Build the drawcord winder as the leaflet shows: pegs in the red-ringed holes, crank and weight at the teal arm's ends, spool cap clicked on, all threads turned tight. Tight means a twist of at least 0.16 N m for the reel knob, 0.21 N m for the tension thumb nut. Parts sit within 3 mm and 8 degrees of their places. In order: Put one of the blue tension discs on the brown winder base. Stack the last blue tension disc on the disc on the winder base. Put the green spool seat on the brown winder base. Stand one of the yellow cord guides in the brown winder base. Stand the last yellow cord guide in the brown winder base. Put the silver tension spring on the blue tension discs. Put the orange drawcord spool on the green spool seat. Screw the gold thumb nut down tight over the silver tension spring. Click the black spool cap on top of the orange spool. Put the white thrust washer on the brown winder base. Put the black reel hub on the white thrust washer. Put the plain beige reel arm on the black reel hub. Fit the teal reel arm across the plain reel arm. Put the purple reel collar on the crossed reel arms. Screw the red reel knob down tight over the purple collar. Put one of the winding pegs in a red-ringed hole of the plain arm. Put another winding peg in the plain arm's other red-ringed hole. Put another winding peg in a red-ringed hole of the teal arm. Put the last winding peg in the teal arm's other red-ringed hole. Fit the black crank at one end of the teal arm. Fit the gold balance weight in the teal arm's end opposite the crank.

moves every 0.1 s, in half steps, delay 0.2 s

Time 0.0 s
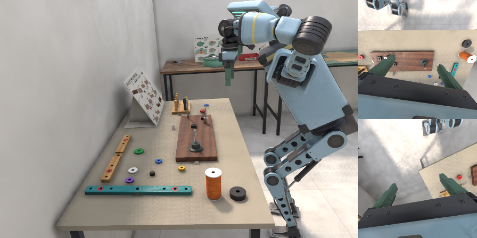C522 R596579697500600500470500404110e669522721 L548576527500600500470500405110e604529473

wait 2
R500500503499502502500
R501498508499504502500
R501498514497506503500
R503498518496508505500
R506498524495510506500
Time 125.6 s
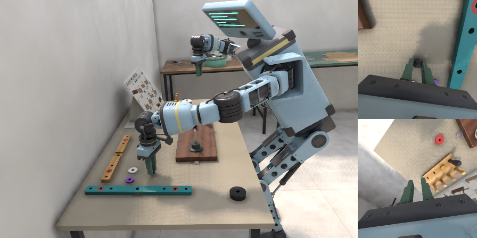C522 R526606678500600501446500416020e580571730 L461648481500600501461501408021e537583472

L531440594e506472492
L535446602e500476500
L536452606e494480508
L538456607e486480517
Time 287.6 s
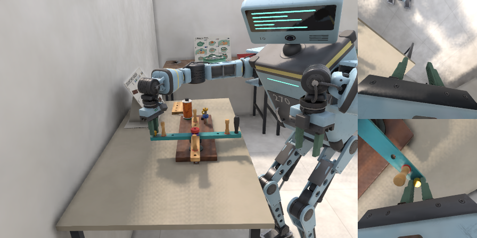C522 R464629517500600501447501415019e515576576 L586604422500600499544500410048e654571394

R500508500
hold
hold
hold
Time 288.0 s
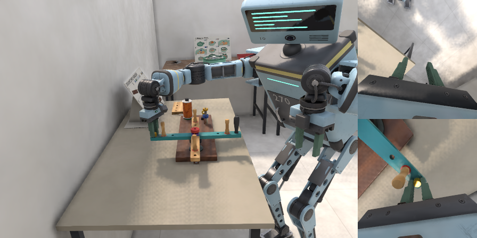C522 R464630517500600501447501415019e515577576 L586604422500600499544500410048e654571394

R500500500500500500516
hold
hold
hold
R500492500
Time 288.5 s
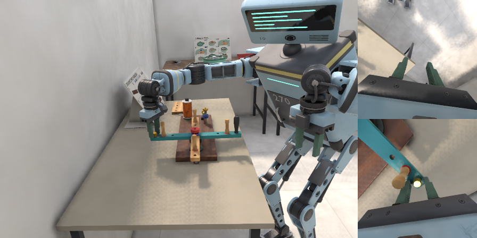C522 R464630517500600501447500415035e515577576 L586604422500600499544500410048e654571394

R500470500
R503442503500498500500
R509418508500494500500
R520406520500490500500
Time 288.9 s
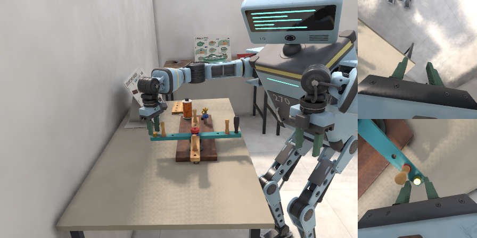C522 R464624517500600501447501415035e515574576 L586604422500600500544500410048e654571394

R534408537500480500500e498452558
R547420553500470497500
R559434563500464497500
R567446569500460500500
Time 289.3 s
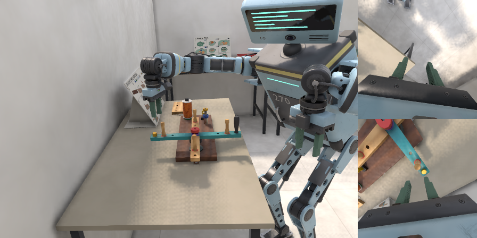C522 R471604525499600501460501408035e514564588 L586604422500600500544500410048e654571394

R572456576500458500500e516474599
R575466579501456498500e523478597
R577474580501454498500e528484594
R577478580500454497500e537484596
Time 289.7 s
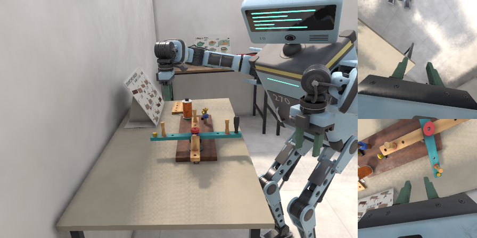C522 R486594541498600501491501400035e517560610 L586604422500600500544500410048e654571394

R578484581500454497500e539494590
R577490580501454498500e540506583
R570494575501456498500
R559496563500464497500
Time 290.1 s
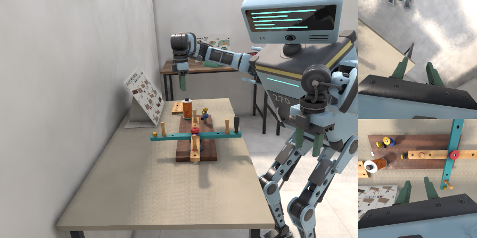C522 R502590560498600501526501403035e526559630 L586604422500600500544500410048e654571394

R545498546500472497500
R530500530501482498500
R514502514501492498500
hold
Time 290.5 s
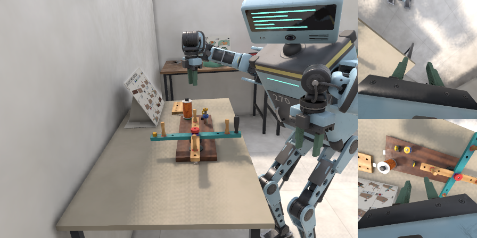C522 R512589571499600501546501411035e532562641 L586604422500600500544500410048e654571394

hold
hold
hold
hold
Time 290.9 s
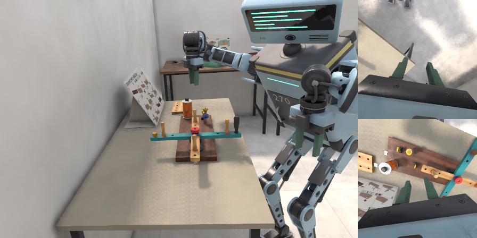C522 R512590571499600501546501411035e532562641 L586604422500600500544500410048e654571394

hold
hold
hold
hold
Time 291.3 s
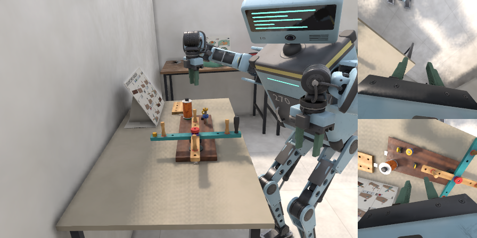C522 R512590571499600501546501411035e532562641 L586604422500600499544500410048e654571394

hold
hold
hold
hold
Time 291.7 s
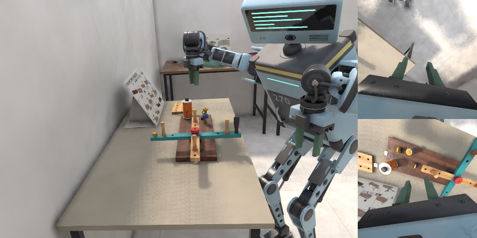C522 R512590571499600501546501411035e532562641 L586604422500600499544500410048e654571394

done
